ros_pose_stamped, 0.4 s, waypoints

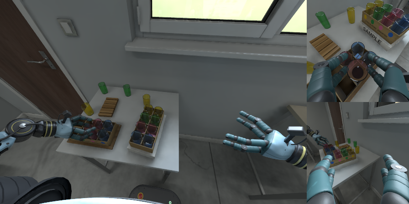R 370 -247 265, 57 79 -22, 81 -58 -2, 112, tips 19 -66 131, 19 66 131, -19 66 131, -19 -66 131. L 345 367 134, 53 -52 -68, -70 -71 0, 43, tips 19 29 131, 19 -30 131, -19 -31 131, -19 30 131. Base. Camera 128 14 628, 65 11 -75, 16 -99 0
right_pose: {position: {x: 0.3699, y: -0.2471, z: 0.2648}, orientation: {x: -0.698, y: -0.352, z: -0.552, w: 0.290}}
right_gripper: {position: 0.1117}
right_thumb: {thumb_x: 0.0186, thumb_y: -0.0659, thumb_z: 0.1312}
right_index: {index_x: 0.0186, index_y: 0.0657, index_z: 0.1312}
right_middle: {middle_x: -0.0186, middle_y: 0.0657, middle_z: 0.1312}
right_ring: {ring_x: -0.0186, ring_y: -0.0657, ring_z: 0.1312}
left_pose: {position: {x: 0.3449, y: 0.3674, z: 0.1341}, orientation: {x: 0.847, y: -0.347, z: 0.373, w: 0.152}}
left_gripper: {position: 0.0429}
left_thumb: {thumb_x: 0.0186, thumb_y: 0.0293, thumb_z: 0.1309}
left_index: {index_x: 0.0186, index_y: -0.0298, index_z: 0.1308}
left_middle: {middle_x: -0.0186, middle_y: -0.0306, middle_z: 0.1315}
left_ring: {ring_x: -0.0186, ring_y: 0.0298, ring_z: 0.1312}
base: {forward: 0.0000, left: 0.0000, turn_left: 0.000}

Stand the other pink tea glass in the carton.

right_pose: {position: {x: 0.3699, y: -0.2470, z: 0.2648}, orientation: {x: -0.698, y: -0.352, z: -0.553, w: 0.290}}
left_pose: {position: {x: 0.3445, y: 0.3678, z: 0.0987}, orientation: {x: 0.848, y: -0.347, z: 0.372, w: 0.151}}
left_gripper: {position: 0.0428}
left_thumb: {thumb_x: 0.0186, thumb_y: 0.0295, thumb_z: 0.1309}
left_index: {index_x: 0.0186, index_y: -0.0296, index_z: 0.1304}
left_middle: {middle_x: -0.0186, middle_y: -0.0131, middle_z: 0.1274}
left_ring: {ring_x: -0.0186, ring_y: 0.0138, ring_z: 0.1272}
base: {forward: 0.0000, left: 0.0001, turn_left: 0.000}
